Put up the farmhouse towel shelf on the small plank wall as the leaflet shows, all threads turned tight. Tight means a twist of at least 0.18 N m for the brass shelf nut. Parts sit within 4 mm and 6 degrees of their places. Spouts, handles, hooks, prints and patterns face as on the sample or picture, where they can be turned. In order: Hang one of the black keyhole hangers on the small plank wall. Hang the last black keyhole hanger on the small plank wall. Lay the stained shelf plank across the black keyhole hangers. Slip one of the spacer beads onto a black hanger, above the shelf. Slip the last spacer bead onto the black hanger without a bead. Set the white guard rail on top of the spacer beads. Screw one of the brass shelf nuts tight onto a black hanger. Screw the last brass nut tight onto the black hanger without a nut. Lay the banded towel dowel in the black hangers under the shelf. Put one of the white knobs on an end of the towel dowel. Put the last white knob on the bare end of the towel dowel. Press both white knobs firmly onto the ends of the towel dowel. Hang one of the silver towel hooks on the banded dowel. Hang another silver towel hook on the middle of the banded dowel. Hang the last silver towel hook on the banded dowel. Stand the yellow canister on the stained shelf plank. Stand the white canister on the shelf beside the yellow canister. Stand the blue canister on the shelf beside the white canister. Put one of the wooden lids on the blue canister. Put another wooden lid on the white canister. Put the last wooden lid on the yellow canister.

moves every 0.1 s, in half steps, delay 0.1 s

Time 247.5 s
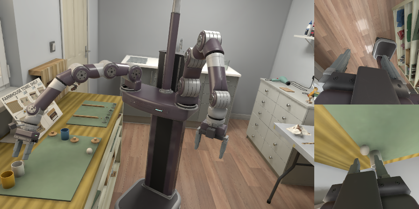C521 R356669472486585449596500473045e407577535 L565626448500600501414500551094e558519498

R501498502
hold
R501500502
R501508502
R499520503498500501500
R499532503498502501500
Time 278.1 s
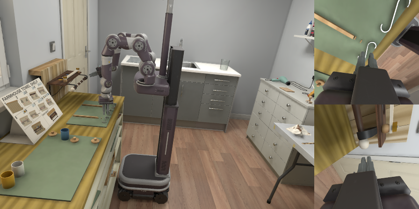C521 R363638746409542500458409500005e436549739 L426671616500600500594500535014e436544617

L502500499
hold
hold
L503510501
L503522501
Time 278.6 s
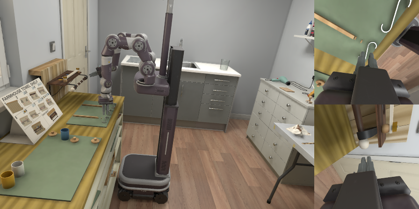C521 R363638746409542500458409500005e436549739 L426672616500600500594500535014e436544617

L503534501
L503542501
L504534501500498500500
L503520501
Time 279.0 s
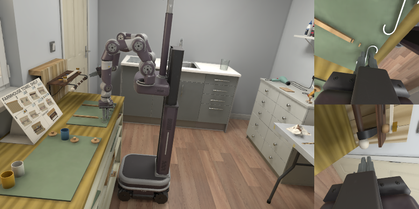C521 R363638746409542500458409500005e436549739 L427680617501600500594500535014e435552617

L502512499500500500500
L502508499
hold
hold
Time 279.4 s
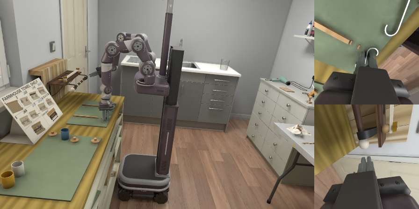C521 R363638746409542500458409500005e436549739 L427683617501600500593499536014e435555617

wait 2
R505498496497500499521 L502498499500500500487
R508500493495500497500
R513502489489502497500
R518502484484502495500
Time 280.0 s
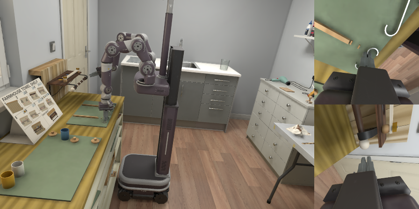C521 R364639745410543499457410501005e436548739 L427683617501600500593499535002e435555618

R523504475477502493500
R528506470474502492500
R518502479484502495500
R506500494
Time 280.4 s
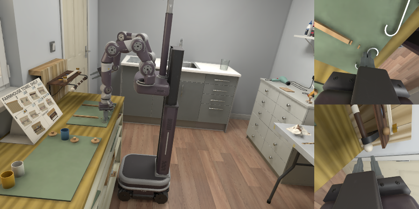C521 R368640740412547494453413517026e437547738 L427683617501600500593499535002e435555618

hold
hold
R511500490491502497500 L502492499
R527504472476504491500 L502480499
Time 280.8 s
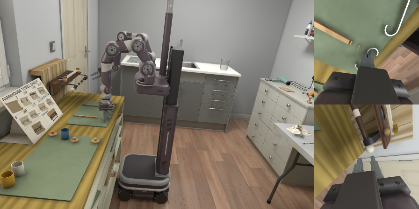C521 R369640740412547493453414519026e437547738 L427683617501600500593499535002e435555618

R538506462466504486500 L498464507499498504500e516470510
R541508459463504483500 L493452523500494513500e548460524
R541510459463506483500 L482450548502486527500
R541508459465506482500 L474460574509480539500
